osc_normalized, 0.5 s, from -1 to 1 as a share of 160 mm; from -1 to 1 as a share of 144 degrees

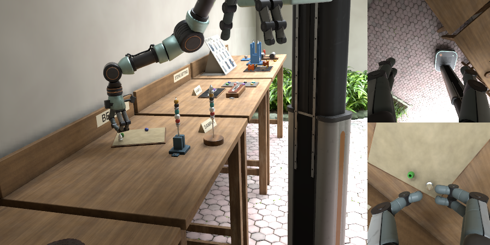R 422 -508 49, 0 0 -100, -19 98 0, 21, tips 0 -20 130, 12 19 130, -12 19 130. L 411 361 448, 0 0 -100, 0 -100 0, 126, tips 0 75 145, 12 -74 147, -12 -74 147. Base. Camera 819 946 501, -41 -87 -28, -90 44 -7

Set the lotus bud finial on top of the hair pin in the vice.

[0.004, 0.005, -0.215, 0.000, 0.000, 0.000, 0.66, 0.000, 0.000, 0.000, 0.000, 0.000, 0.000, 0.000, 0.000, 0.000, 0.000, 0.000, 0.000, 0.000, 0.000, 0.000, -1.00, 0.000, 0.000, 0.000, 0.000, 0.000, 0.000, 0.000, 0.000, 0.000, 0.000, 0.000, 0.000]
